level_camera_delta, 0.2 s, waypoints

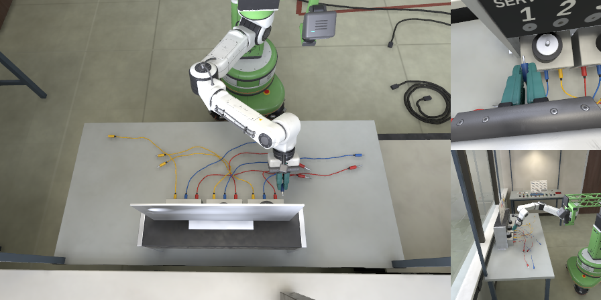R 155 959 272, 3 82 -57, -100 1 -5, 11. Base. Camera 1181, -4 92 39, 100 4 0

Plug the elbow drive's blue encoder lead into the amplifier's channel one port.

R487497475499507501490
